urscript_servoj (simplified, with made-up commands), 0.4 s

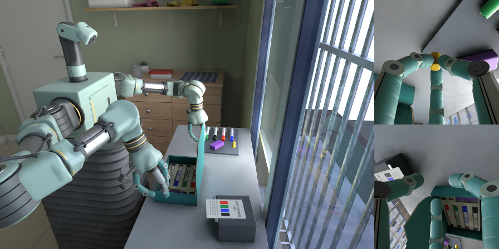R joints 100 69 -84 137 -131 110 77, 408 -302 159, 34 0 -94, -66 71 -24, 39, tips 0 -28 146, 24 14 146, -24 14 146. L joints 71 41 -66 115 -147 125 91, 472 178 61, 11 -6 -99, 41 91 -1, 9, tips 0 10 146, 11 -7 146, -11 -6 146. Torso joints 263. Base. Camera 573 -820 626, -14 89 -44, 99 15 -2
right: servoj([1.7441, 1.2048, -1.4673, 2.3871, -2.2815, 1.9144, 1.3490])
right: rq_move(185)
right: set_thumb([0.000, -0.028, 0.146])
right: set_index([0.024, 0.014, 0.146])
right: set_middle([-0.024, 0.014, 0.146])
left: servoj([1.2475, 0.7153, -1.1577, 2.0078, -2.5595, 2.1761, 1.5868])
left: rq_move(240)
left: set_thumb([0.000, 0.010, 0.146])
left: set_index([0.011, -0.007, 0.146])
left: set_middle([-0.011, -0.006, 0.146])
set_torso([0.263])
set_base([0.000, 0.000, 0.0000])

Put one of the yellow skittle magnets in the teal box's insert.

right: servoj([1.7421, 1.2054, -1.4680, 2.3870, -2.2826, 1.9123, 1.3496])
right: rq_move(184)
left: servoj([1.3275, 0.5690, -1.1765, 2.1839, -2.5883, 2.2437, 1.8607])
left: rq_move(255)
left: set_thumb([0.000, 0.003, 0.142])
left: set_index([0.002, -0.002, 0.141])
left: set_middle([-0.001, -0.001, 0.140])
